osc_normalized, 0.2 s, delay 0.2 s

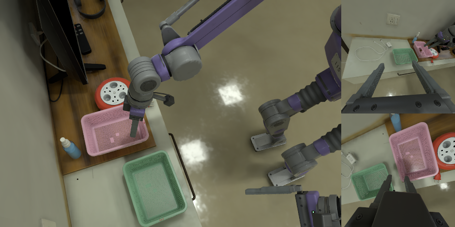R 666 -119 163, 24 10 -97, -38 -91 -19, 36. L 464 234 297, 73 -34 -59, -17 -93 33, 80. Camera 675 256 980, -14 -42 -89, -95 32 0

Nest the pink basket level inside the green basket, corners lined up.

[0.077, 0.029, -0.088, -0.165, -0.081, 0.132, 0.10, 0.000, 0.000, 0.000, 0.000, 0.000, 0.000, -1.00]
